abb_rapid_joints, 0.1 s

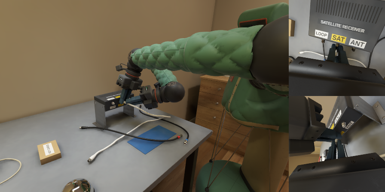R joints 93 -6 -98 98 -157 105 162, 728 322 126, 95 -9 -31, -31 -52 -80, 6. L joints 116 57 -113 115 -97 76 19, 759 308 124, 33 6 -94, -59 -77 -25, 11. Torso joints 502. Camera 581 975 383, 11 -94 -32, -99 -12 2
T_ROB_R: MoveAbsJ [92.9,-5.7,-98.3,98.4,-157.3,105.0,161.8], vmax, fine, tool0;
T_ROB_R: g_MoveTo 6.3;
T_ROB_L: MoveAbsJ [115.7,56.9,-112.9,115.5,-96.7,75.6,19.2], vmax, fine, tool0;
T_ROB_L: g_MoveTo 10.7;
Set_torso [501.6];

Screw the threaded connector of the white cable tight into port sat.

T_ROB_R: MoveAbsJ [92.9,-5.7,-98.3,98.3,-157.4,105.2,161.9], vmax, fine, tool0;
T_ROB_R: g_MoveTo 0.0;
T_ROB_L: MoveAbsJ [116.1,56.5,-113.6,117.1,-101.1,76.6,20.9], vmax, fine, tool0;
T_ROB_L: g_MoveTo 25.7;
